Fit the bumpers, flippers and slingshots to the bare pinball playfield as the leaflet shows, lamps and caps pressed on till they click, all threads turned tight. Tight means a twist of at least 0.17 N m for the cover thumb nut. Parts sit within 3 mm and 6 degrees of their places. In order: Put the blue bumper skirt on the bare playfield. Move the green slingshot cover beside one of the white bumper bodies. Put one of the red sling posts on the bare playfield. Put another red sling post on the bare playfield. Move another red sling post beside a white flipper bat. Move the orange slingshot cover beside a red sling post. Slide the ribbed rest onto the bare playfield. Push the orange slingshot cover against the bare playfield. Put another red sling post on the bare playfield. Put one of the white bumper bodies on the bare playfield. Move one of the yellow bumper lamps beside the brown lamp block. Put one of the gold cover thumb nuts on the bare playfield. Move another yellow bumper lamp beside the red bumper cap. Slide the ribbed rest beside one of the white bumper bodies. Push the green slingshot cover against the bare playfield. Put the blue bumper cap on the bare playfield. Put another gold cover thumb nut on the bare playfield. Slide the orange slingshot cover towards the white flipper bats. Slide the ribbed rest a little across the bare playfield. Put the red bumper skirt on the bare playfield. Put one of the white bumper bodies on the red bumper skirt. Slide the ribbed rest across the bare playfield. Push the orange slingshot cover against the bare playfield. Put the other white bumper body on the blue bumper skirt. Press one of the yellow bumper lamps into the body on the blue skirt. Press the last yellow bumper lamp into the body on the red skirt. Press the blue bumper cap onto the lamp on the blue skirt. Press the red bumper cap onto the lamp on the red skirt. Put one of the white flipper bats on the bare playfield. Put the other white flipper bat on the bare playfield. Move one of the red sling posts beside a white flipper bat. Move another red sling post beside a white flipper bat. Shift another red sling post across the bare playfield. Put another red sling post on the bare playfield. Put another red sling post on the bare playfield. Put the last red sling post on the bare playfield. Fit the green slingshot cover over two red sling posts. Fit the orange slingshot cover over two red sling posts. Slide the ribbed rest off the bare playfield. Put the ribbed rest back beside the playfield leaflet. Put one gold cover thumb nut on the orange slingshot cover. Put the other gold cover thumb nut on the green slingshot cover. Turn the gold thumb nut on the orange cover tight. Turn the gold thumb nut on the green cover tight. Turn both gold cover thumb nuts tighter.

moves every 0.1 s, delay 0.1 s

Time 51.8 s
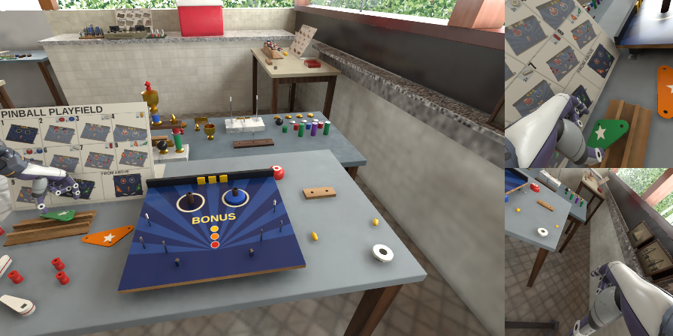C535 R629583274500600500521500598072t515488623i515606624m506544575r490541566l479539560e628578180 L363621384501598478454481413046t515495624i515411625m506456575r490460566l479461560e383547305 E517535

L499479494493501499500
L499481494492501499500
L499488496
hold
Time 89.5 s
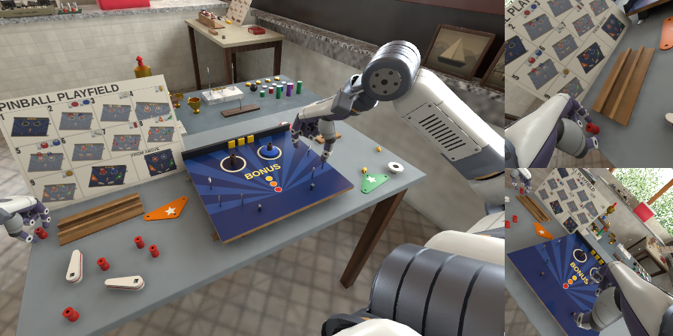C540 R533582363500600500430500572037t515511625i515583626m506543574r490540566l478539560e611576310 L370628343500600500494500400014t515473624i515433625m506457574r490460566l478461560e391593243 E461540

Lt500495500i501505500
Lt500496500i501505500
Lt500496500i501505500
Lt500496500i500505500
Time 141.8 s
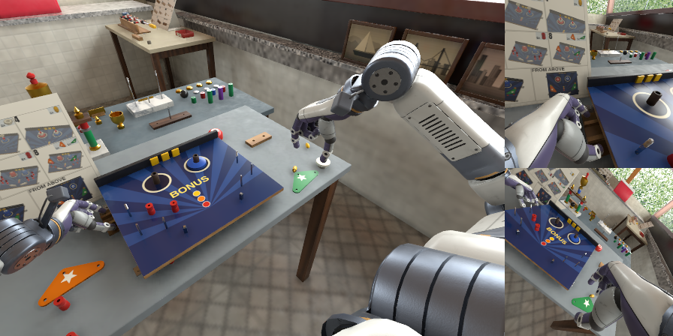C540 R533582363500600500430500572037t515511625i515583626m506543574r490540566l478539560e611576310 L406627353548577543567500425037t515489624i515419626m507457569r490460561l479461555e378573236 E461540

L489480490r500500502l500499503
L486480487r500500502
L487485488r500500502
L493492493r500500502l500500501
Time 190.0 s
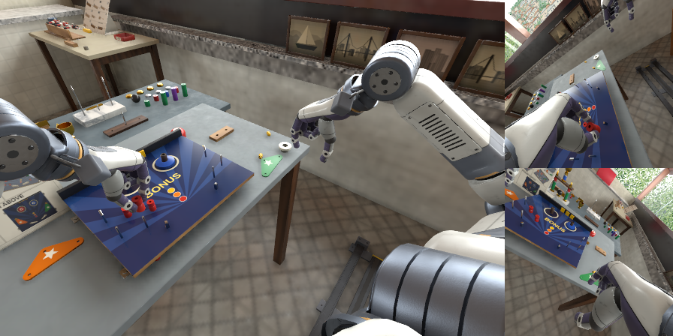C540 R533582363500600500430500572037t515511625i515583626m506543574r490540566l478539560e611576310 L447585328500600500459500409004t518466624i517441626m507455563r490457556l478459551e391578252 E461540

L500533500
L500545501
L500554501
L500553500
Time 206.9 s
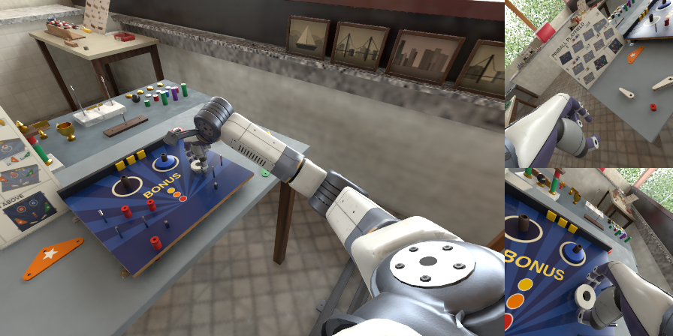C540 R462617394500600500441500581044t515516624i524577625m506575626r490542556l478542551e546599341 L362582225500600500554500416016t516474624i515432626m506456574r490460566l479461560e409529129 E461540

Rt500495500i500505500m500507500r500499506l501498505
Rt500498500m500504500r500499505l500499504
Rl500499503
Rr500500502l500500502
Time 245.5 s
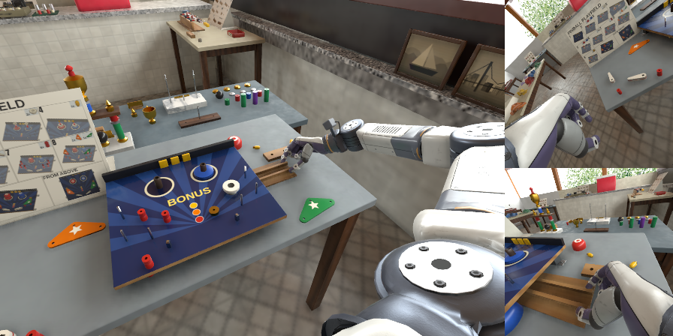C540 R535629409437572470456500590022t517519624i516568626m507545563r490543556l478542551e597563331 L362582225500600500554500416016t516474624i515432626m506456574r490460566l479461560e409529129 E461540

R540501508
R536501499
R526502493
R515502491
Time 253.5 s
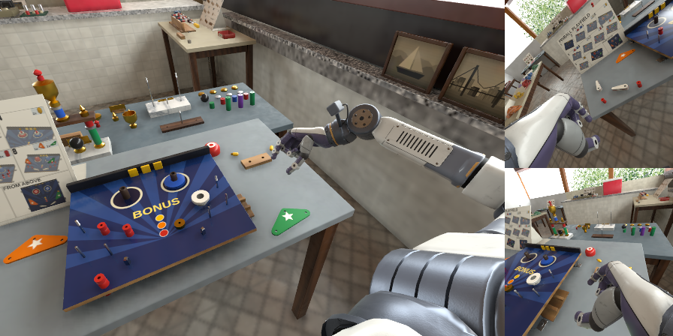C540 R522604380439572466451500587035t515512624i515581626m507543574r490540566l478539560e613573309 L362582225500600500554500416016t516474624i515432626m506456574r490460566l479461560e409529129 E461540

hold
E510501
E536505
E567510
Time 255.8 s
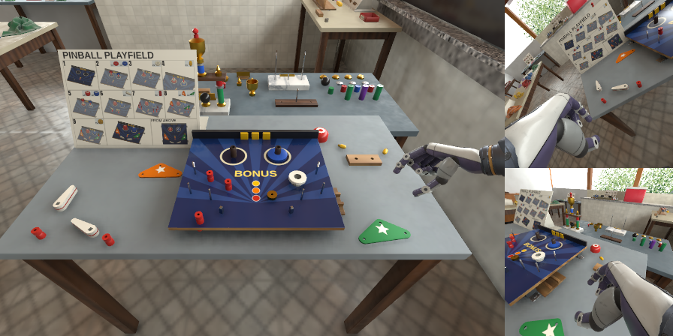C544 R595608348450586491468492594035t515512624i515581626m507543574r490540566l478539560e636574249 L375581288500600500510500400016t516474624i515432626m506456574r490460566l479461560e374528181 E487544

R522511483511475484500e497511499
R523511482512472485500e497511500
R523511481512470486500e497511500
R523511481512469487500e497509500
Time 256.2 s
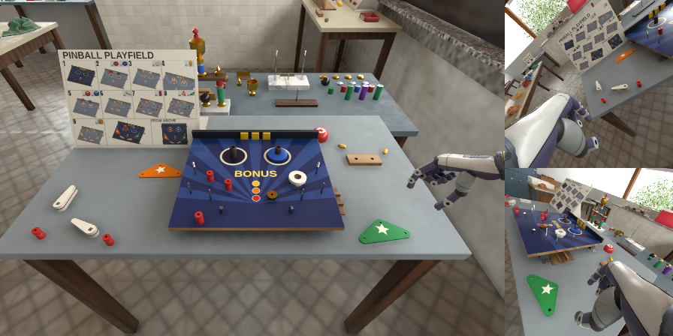C544 R606613340475597492431488571035t515512624i515581626m507543574r490540566l478539560e635578248 L375581288500600500510500400016t516474624i515432626m506456574r490460566l479461560e374528181 E487544

R523510481513469488500e497509500
R521508482513469490500e497508501
R519507483512470493500e497509501
R517506485512471495500e497508502
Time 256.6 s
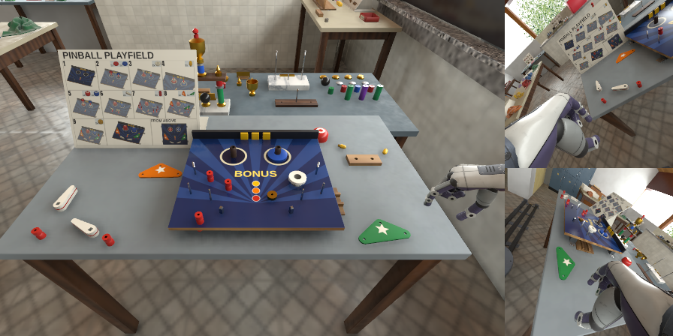C544 R613616334488599501409489540035t515512624i515581626m507543574r490540566l478539560e633583248 L375581288500600500510500400016t516474624i515432626m506456574r490460566l479461560e374528181 E487544

R515506486511474496500e498506501
R512505488510476497500e498506501
R510504489508480498500e498505502
R507502492507484499500e498504502
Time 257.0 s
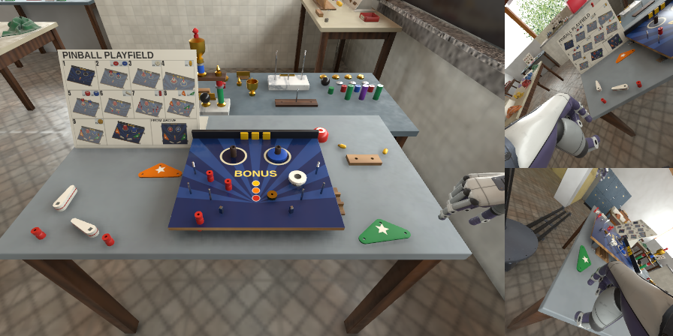C544 R618618329490599511401490506035t515512624i515581626m507543574r490540566l478539560e632585248 L375581288500600500510500400016t516474624i515432626m506456574r490460566l479461560e374528181 E487544

R505502494505488500500e499502502
R503501496503492500500e499502501
R502501498501496500500
hold
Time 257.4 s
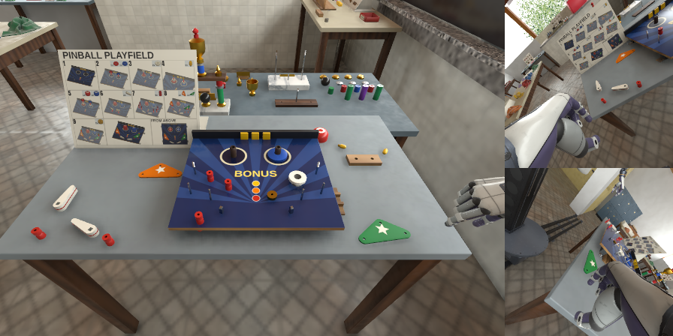C544 R620619327489598515401490494035t515512624i515581626m507543574r490540566l478539560e632586249 L375581288500600500510500400016t516474624i515432626m506456574r490460566l479461560e374528181 E487544

hold
R500500500500500500500
hold
Rt500501500i500501500
Rt518510501i500510499m499500508r500500502
Rt544532492i503532493m498513534r499501520l500499507
Rt553554475i507546483m497558550r496531550l496510532
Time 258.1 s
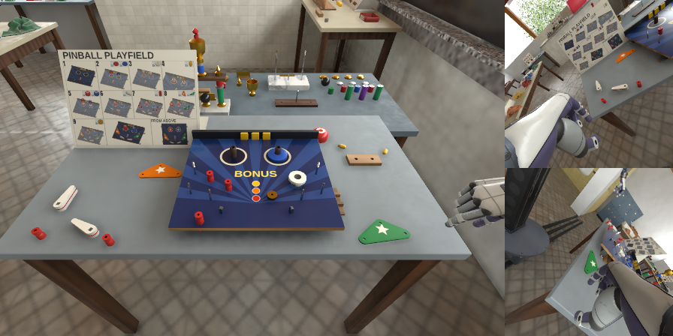C544 R620619327489598515401490494031t536522625i516594624m506544587r490539572l479538561e632586249 L375581288500600500510500400016t516474624i515432626m506456574r490460566l479461560e374528181 E487544

Rt533568459i508547476m498601523r493584542l486548543
Rt498564455i508527483m500595491r493600508l481576522
Rt483540472i505511491r497567485l484570493
Rt486517488i503503496l494539481
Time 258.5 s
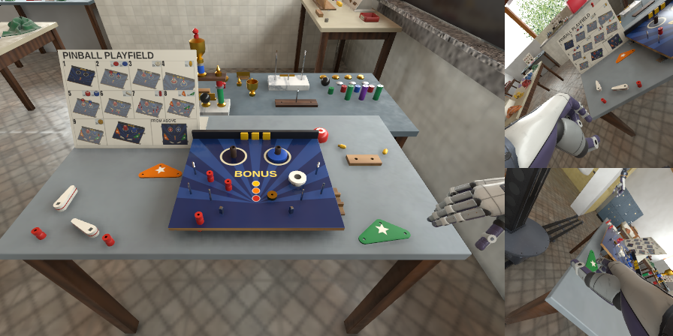C544 R620619327489598515401490494033t568594580i525639603m504646610r483629611l462598602e632586249 L375581288500600500510500400016t515474624i515432626m506456574r490460566l479461560e374528181 E487544

Rt492505498i501504495m500503496r500508492l500513489
R499501500i501504495m500501498l501505496
R497507500m500500499r499505496
R493515500499500501500i500501499r500502498
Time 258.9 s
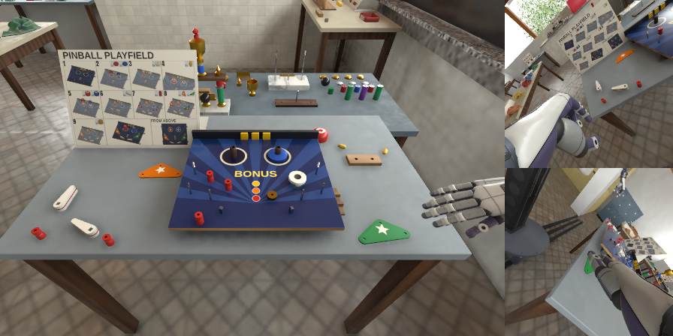C544 R620619327489598515401490494029t556604574i527643597m504653602r483643599l460623585e632587249 L375581288500600500510500400016t516474624i515432626m506456574r490460566l479461560e374528181 E487544

R488527500498500502500
R485535500497500502500r500501498
R485536499498500502500r500502497
R487531499498500501500e497507499
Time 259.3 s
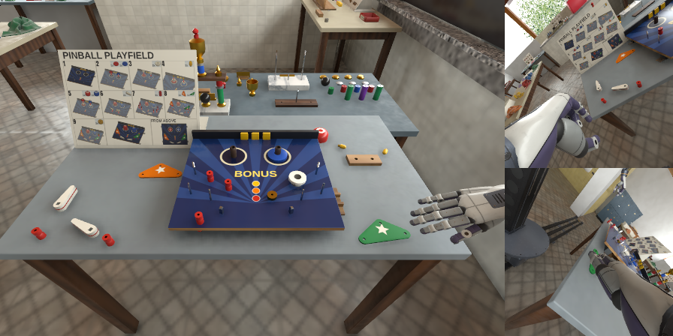C544 R614632327487598512401487494029t555604574i527643597m504653602r483643600l460623585e630590248 L375581288500600500510500400016t516474624i515432626m506456574r490460566l479461560e374528181 E487544

R492523499
R498517500
R502512501500500498500r499503497
R504509500500500497500m500499501
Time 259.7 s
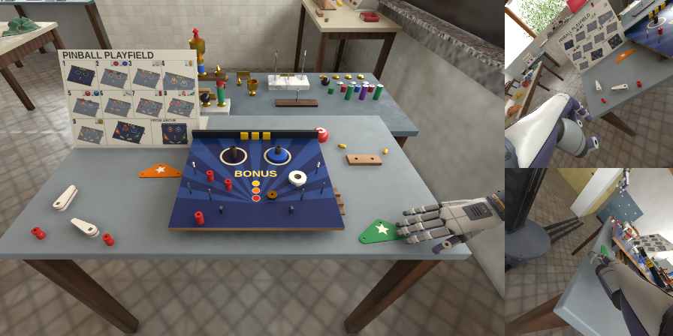C544 R613639327486598511401487494030t555604574i527643597m504655599r483644600l460623585e629592249 L375581288500600500510500400016t516474624i515432626m506456574r490460566l479461560e374528181 E487544

R503506500m500499502
Rm501496505r500501499
Rm501495507
Rm501495506
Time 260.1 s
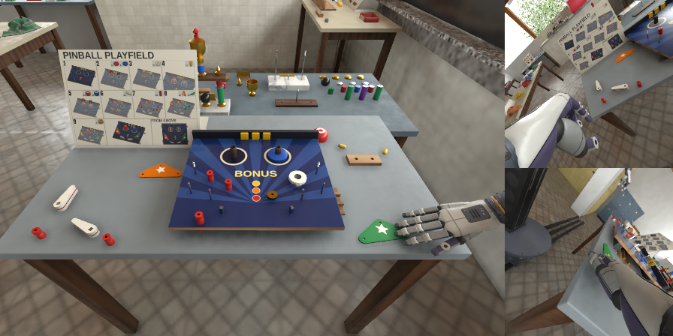C544 R613640327487599511401487494032t555604574i526645595m504658596r482646596l460623585e629592249 L375581288500600500510500400016t516474624i515432626m506456574r490460566l479461560e374528181 E487544

Ri501498502m501495507r500500499
R501503500i501498503m501494508
R501503506m501493508r500499501
R501504514i500497503m501491510r500499501
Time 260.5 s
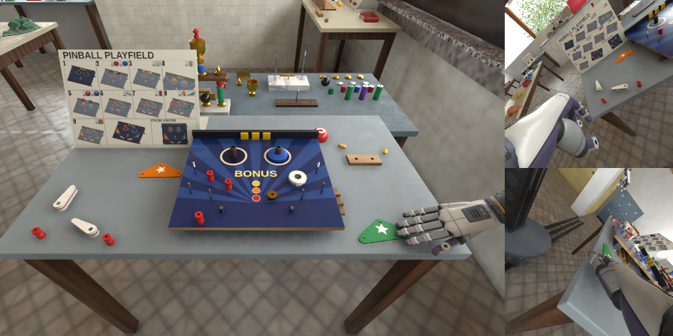C544 R613640328486598511401487494032t555604574i527645596m505657597r483645598l460623585e629592250 L375581288500600500510500400016t516474624i515432626m506456574r490460566l479461560e374528182 E487544

R500504523i500497503m500491510r500500499
R500504529
R500505533500502497500i499498502m499491510r499501498
R501505533m499491510
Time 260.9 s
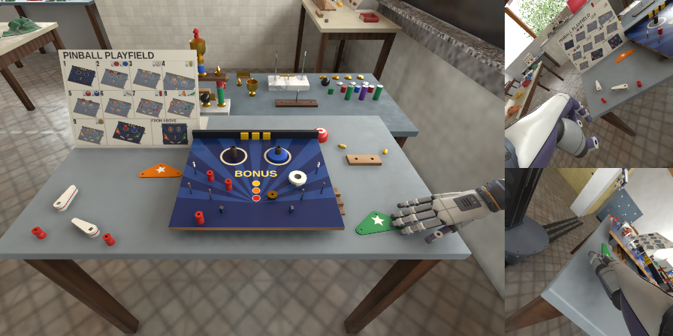C544 R613639339485598511401486494030t555604574i528643597m506656599r483644599l460623585e629590260 L375581288500600500510500400016t516474624i515432626m506456574r490460566l479461560e374528182 E487544

R501505533m498490511r498501497
R501504533i499499501r498501497
R501505532499502496500i499499501m498489512r498501496
R500505530m498489512r499502495
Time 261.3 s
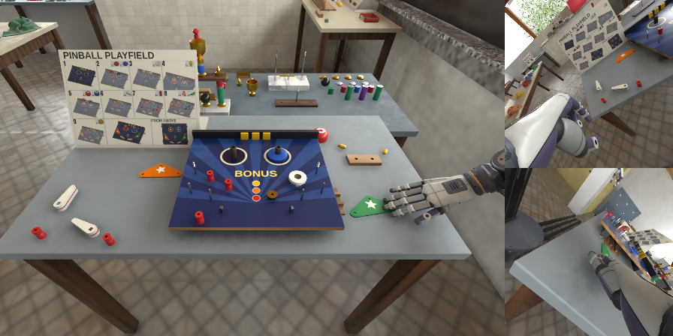C544 R613639350486598512401486494030t555604574i527643597m505656599r482645598l460623585e625591273 L375581288500600500510500400016t516474624i515432626m506456574r490460566l479461560e374528182 E487544

R496505525i499499501r500503495
R491505520m498488513r501500500
R483506511499501497500r501498504
R475506505i500499501m497488512r501498503
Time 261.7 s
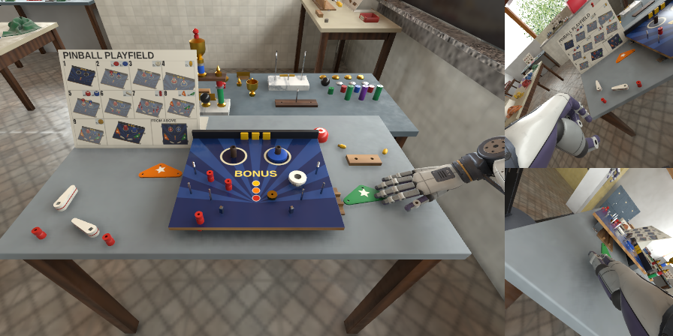C544 R610639358485598511401486495029t555604574i526642598m504655601r482645596l460623585e621593280 L375581288500600500510500400016t516474624i515432626m506456574r490460566l479461560e374528182 E487544

R470507501499501497500i500501500e500506493
R468507500499501497500i501501499e500506493
R468508499499501498500i501501499m502489511e499507494
R467508500
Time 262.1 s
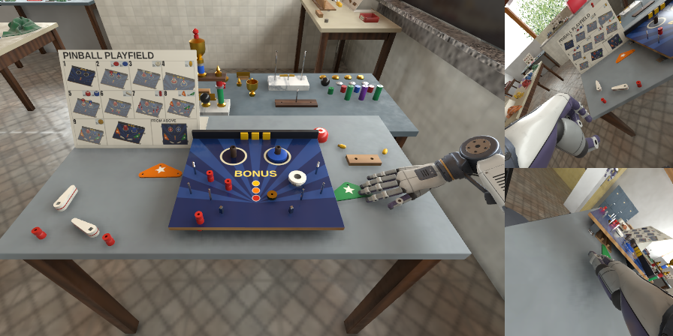C544 R598639358484598511401484496029t555604574i527643598m501653602r483644597l460623585e620595279 L375581288500600500510500400016t516474624i515432626m506456574r490460566l479461560e374528182 E487544

R468508500499500498500m503489511
R468508499498500498500m504489511
R468510498498500500500m505489511
R469512498497500501500
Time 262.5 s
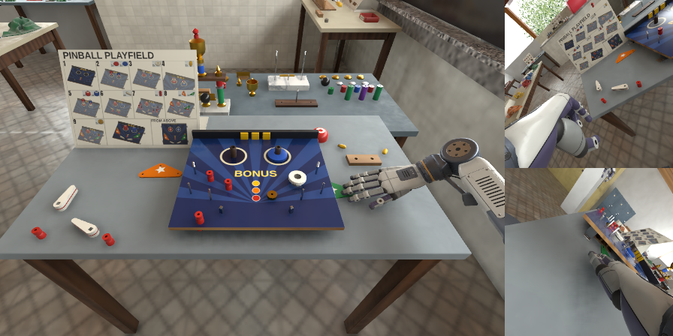C544 R585640358479597511402480497029t555604574i527643597m503653602r483644597l460623585e618599278 L375581288500600500510500400016t516474624i515432626m506456574r490460566l479461560e374528182 E487544

R469514498497500503500
R470514498496500504500m504489510
R470515498495501505500
R470515498494501507500
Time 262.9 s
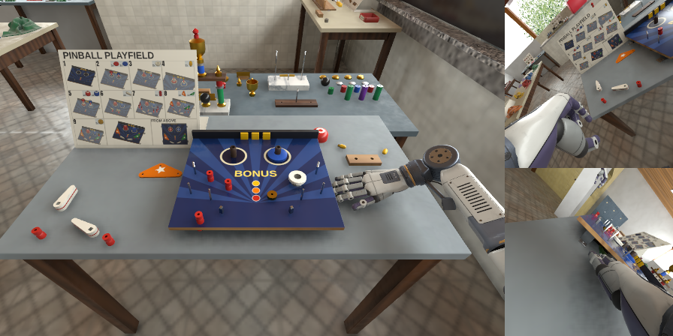C544 R574643358470595507405470498029t555604574i527643597m506653602r483644597l460623585e614604279 L375581288500600500510500400016t516474624i515432626m506456574r490460566l479461560e374528182 E487544

R470515497494501507500m501489511
R471514496493500507500
R472512496493500506500
R472510497494500505500m500489511r500499501
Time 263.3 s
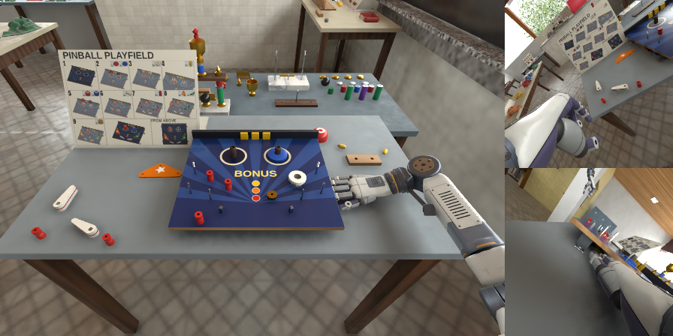C544 R562646357455589500411455502029t555604574i527643597m506653603r483645597l460623585e607610280 L375581288500600500510500400016t516474624i515432626m506456574r490460566l479461560e373528182 E487544

R475508498496500502500m499490511
R479506499m499490510r500499502
R486505499m498491509
R493505499499500497500
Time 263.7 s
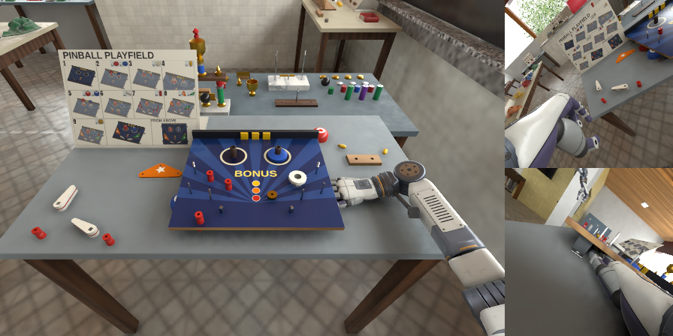C544 R555647356451587498413451503029t555604574i527643597m506653603r483645597l460623585e604613280 L375581288500600500510500400016t516474624i515432626m506456574r490460566l479461560e373528182 E487544

Rr499499501
Rm498491509r499500500
hold
R502504499m498491508r500499501
R508504499499499496500m498492508r500498502
R519503500500500493500m498492508
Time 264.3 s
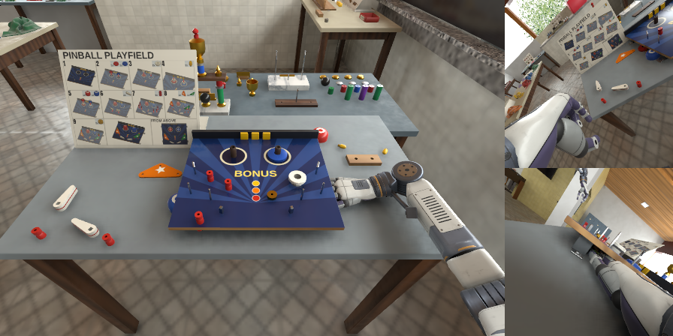C544 R557647356453588498412453502029t555604574i527643597m504653602r482646596l460623585e605613280 L375581288500600500510500400016t516474624i515432626m506456574r490460566l479461560e374528182 E487544

R531500502504500489500r501498502
R539498503506500485500e522481496
R542495503507499483500r501497503e525477496
R540494503506499483500
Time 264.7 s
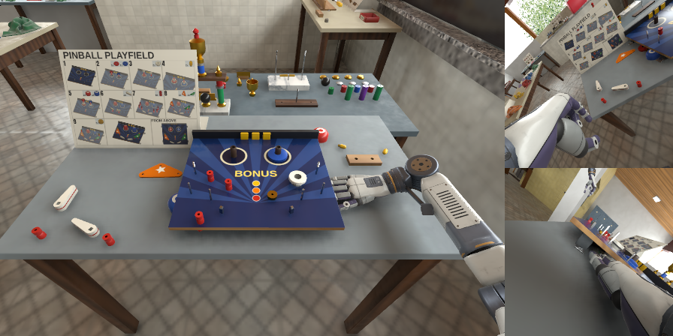C544 R571644358467594506406467499030t555604574i527644597m503655600r482645597l460623585e612606279 L375581288500600500510500400016t516474624i515432626m506456574r490460566l479461560e374528182 E487544

R537495502505499484500m499489511r501498503
R533497501503499487500r501498503
R528499500502500490500m500488512
R519499500500500493500m501487512
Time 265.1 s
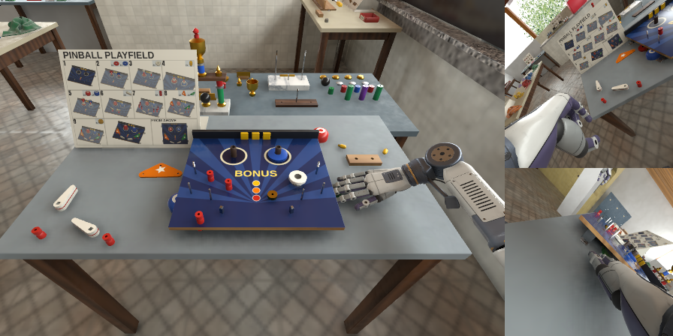C544 R583641358479597510402479497030t555604574i527644597m502655600r482644599l460623585e617600278 L375581288500600500510500400016t516474624i515432626m506456574r490460566l479461560e374528182 E487544

R508496500500500497500m502487512r502499501
R500492500499500499500m502488512
R498488500m502488511r500501498
R500484500m502491508r499502498
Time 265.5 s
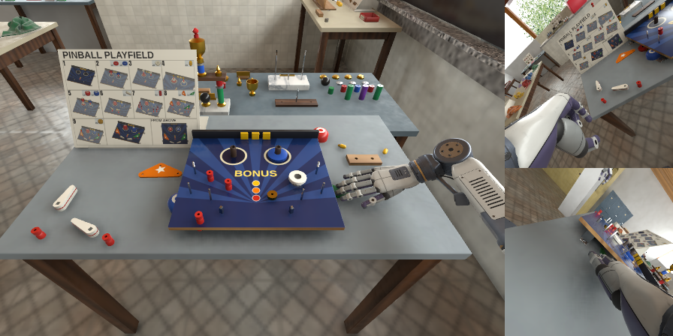C544 R583638358479597510402479497025t555604574i527644597m504645610r484643599l460623585e618599278 L375581288500600500510500400016t516474624i515432626m506456574r490460566l479461560e374528181 E487544

R503481500500500498500m501494505r499502498
R506483500m500505496
R511489500501500499500m500509492
R519496500501500498500m500510491
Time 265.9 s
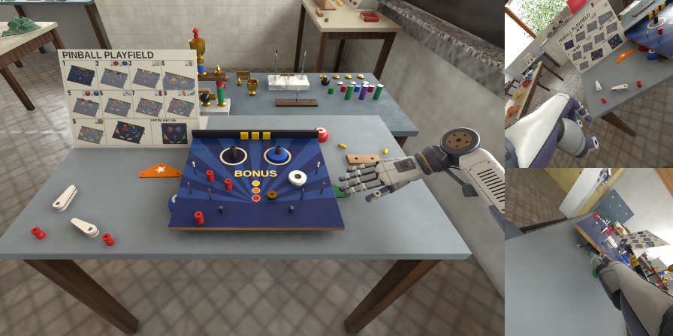C544 R586631358481598510402481497026t555604574i527644597m505647608r483645598l460623585e620596278 L375581288500600500510500400016t516474624i515432626m506456574r490460566l479461560e374528181 E487544

R531499500m500507493
R534499501500499498500m500505495
R529499501500499498500
R518500500
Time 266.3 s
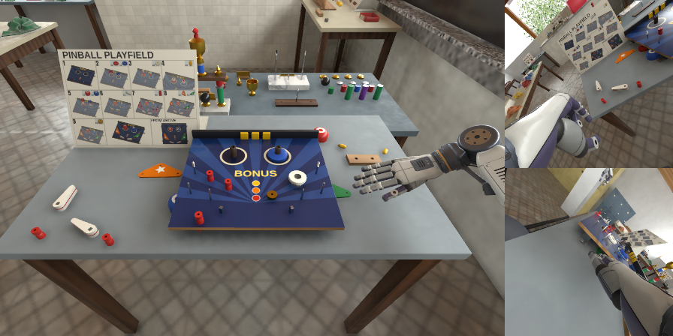C544 R598631358483598510401484496029t555604574i527644597m505653602r483645598l460623585e622593278 L375580288500600500510500400016t516474624i515432626m506456574r490460566l479461560e373528181 E487544

hold
R502500500
hold
hold
R495505499500503500500
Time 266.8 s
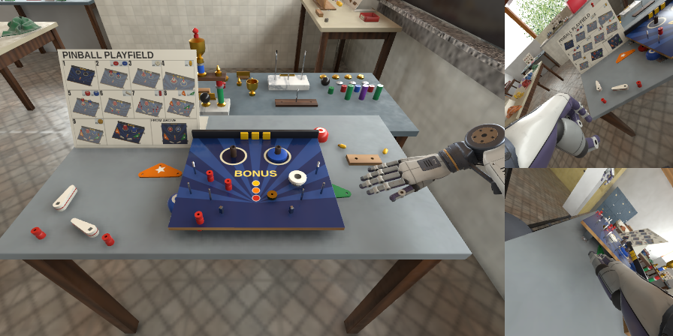C544 R599631358484598510401484496029t555604574i527644597m505654602r483645598l460623585e622592278 L375581288500600500510500400016t516474624i515432626m506456574r490460566l479461560e374528181 E487544

R490509498500505500500
R486514496500506500500
R486515497500506500500
R490516497500505500500
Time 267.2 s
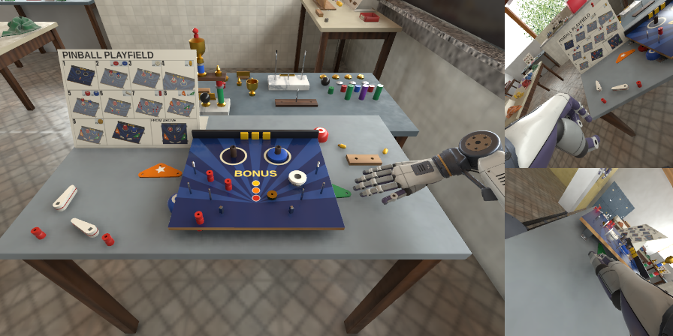C544 R594636357485598511401484504029t555604574i527644597m505654602r483645598l460623585e622595274 L375581288500600500510500400016t516474624i515432626m506456574r490460566l479461560e374528181 E487544

R496515499
R501512500500500498500
R503509500500500497500
R503506499m500497503
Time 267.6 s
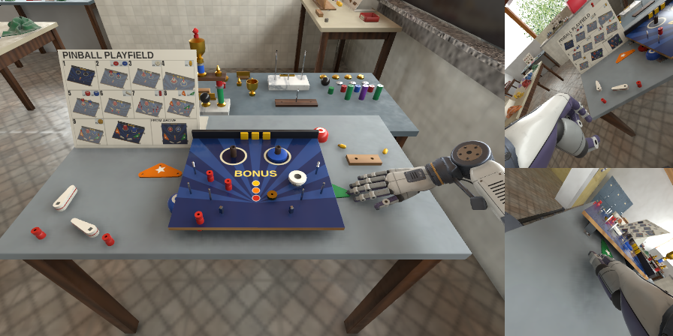C544 R594640357486598512401486505032t555604574i527645596m504657597r483645598l460623585e622597274 L375581288500600500510500400016t516474624i515432626m506456574r490460566l479461560e374528181 E487544

Rm500496505
R501504500m500496505
Rm501494508
Ri500498502m501493509
R496503500499499498500m501492510
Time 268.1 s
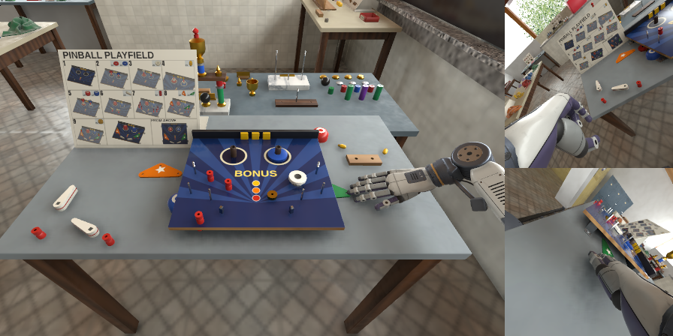C544 R594640357486598512401485505032t555604574i527645595m504658597r483645598l460623585e622597273 L375581288500600500510500400016t516474624i515432626m506456574r490460566l479461560e374528182 E487544

R488504501499498498500i500497503m501493509
R478506502499498500500m501492509
R470508502499497501500
R465510502498497503500i500498502m501492509
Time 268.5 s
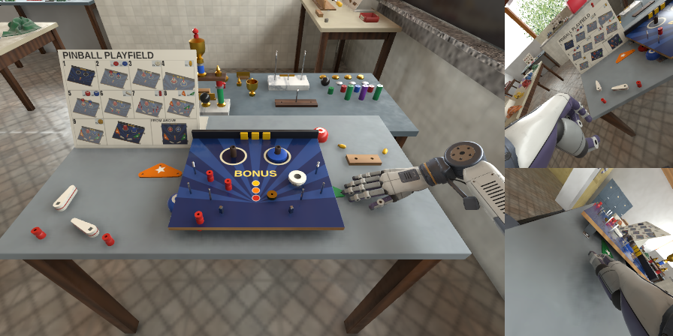C544 R587640358482598512402482503030t555604574i527643597m504656599r483645598l460623585e619599275 L375581288500600500510500400016t516474624i515432626m506456574r490460566l479461560e374528182 E487544

R464512502497497505500i500498502m501491510
R464514502496497507500i500498503m501490511
R465516501495497509500i500498503e483514510
R465515499494498510500i500499502m502490511
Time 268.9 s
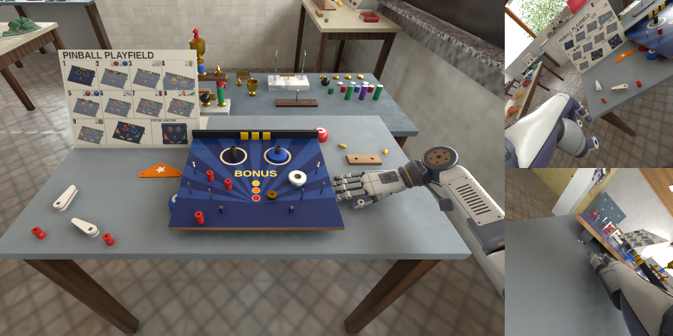C544 R573643358469595507405469500029t555604574i526643598m504655600r483645598l460623585e613605279 L375581288500600500510500400016t516474624i515432626m506456574r490460566l479461560e374528182 E487544

R465515497492499510500i501499501
R466513497492499509500m502490511
R469510497493500506500m501490510
R474507498496500503500i500500499
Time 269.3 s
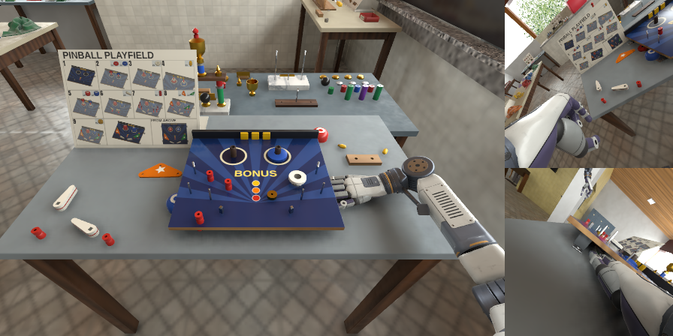C544 R560646357454589499411454503029t555604574i527642598m506654602r483645598l460623585e606611281 L375581288500600500510500400016t516474624i515432626m506456574r490460566l479461560e374528181 E487544

R478505499498500501500
R485505499i499501499m499491509
Ri500501499
R495504499
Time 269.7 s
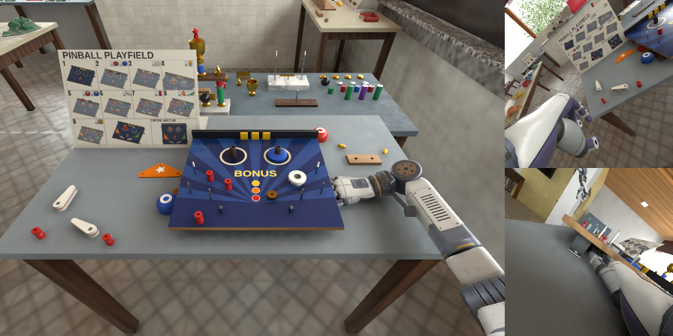C544 R554647357452588498412452504029t555604574i527643597m506653602r483645598l460623585e604613281 L375580288500600500510500400016t516474624i515432626m506456574r490460566l479461560e373528182 E487544

hold
Rm498492508
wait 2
R496505500
R495506500
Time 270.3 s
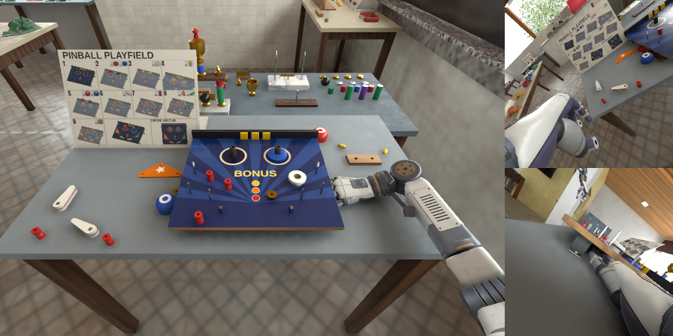C544 R554647357452588498412452504029t555604574i527643597m505653602r483645598l460623585e604613281 L375580288500600500510500400016t516474624i515432626m506456574r490460566l479461560e373528182 E487544

hold
hold
hold
R504505499499499498500
R513503500499499496500
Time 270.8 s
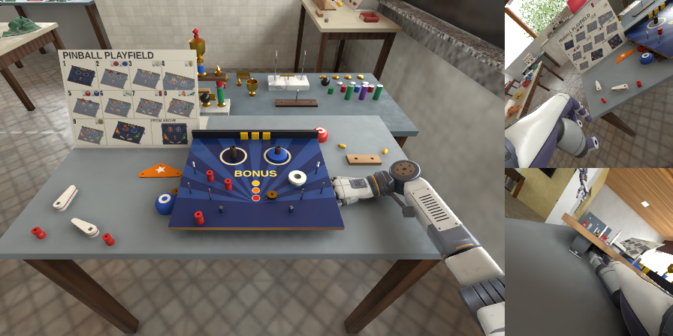C544 R554647357452588498412452503029t555604574i527643597m504653602r483645598l460623585e604613281 L375580288500600500510500400016t516474624i515432626m506456574r490460566l479461560e373528182 E487544

R527501501502499492500
R538499503505499488500t501500500
R543496503507499485500m500490510
R543493503507499482500m500489511
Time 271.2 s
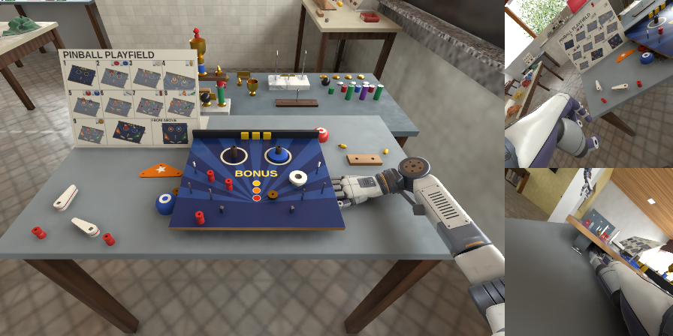C544 R566645358462592503407462500030t556604574i527643596m503655599r483645597l460623585e609608280 L375581288500600500510500400016t516474624i515432626m506456574r490460566l479461560e374528182 E487544

R544493503506499482500t501500500i499499502m500488512
R545494502504499483500
R547496502503499486500i499499501m501488513
R549498501502499489500t499500500i500499501
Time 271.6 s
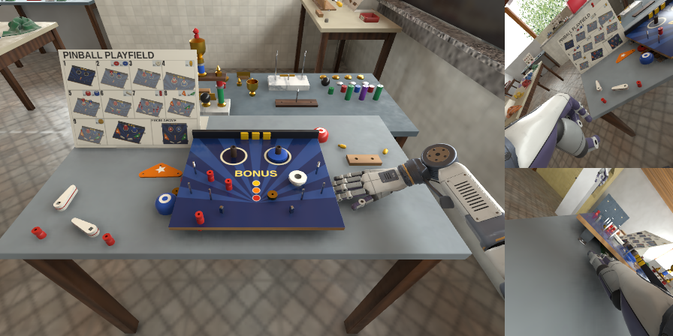C544 R581641359478597509402478497031t558603574i526644597m502655599r483645597l460623585e617600279 L375581288500600500510500400016t516474624i515432626m506456574r490460566l479461560e374528182 E487544

R550500501501500492500m502487514e513481500
R550502500500500494500t499500500m503486514
R550503500500500494500
R548503500
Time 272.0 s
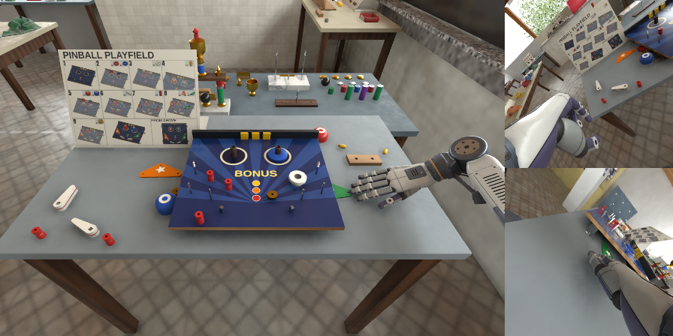C544 R600640359484598511401484496030t556604574i526643597m503655600r483645597l460623585e620594280 L375581288500600500510500400016t516474624i515432626m506456574r490460566l479461560e374528182 E487544

R540504500m503486514
R528504500499500495500i500500499m503486514
R514500500499500497500
R503495500499500499500m503485514
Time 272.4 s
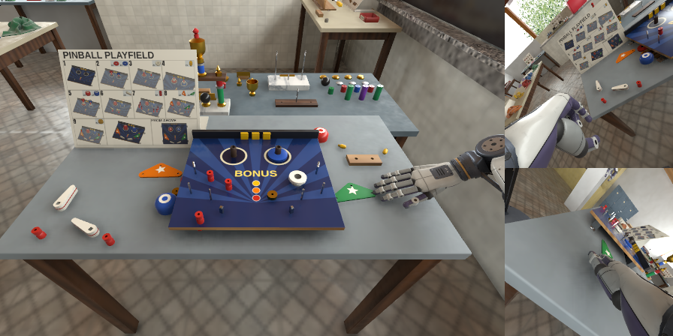C544 R613639359485598512401486496029t556604574i526643597m504653602r483645597l460623585e621591282 L375581288500600500510500400016t516474624i515432626m506456574r490460566l479461560e374528182 E487544

R499489500i500501500
R500485500i500500501m502488510
R502482500i500500501m500495504
R503481500m499500500
